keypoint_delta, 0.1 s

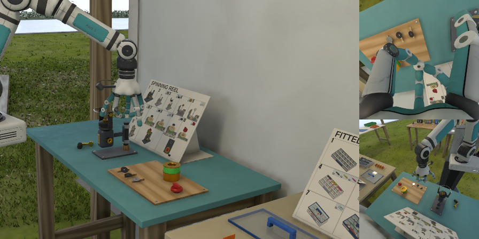R -177 454 1686, 0 100 0, 60 0 80, 18, tips 0 -17 132, 94 -31 143, 10 14 132, -10 14 132, -94 -30 143. Camera 655, 1 26 97, 100 -4 0

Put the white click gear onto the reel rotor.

R472494546499499506500500494t500502499i500500500m499499499r501498499l499500500
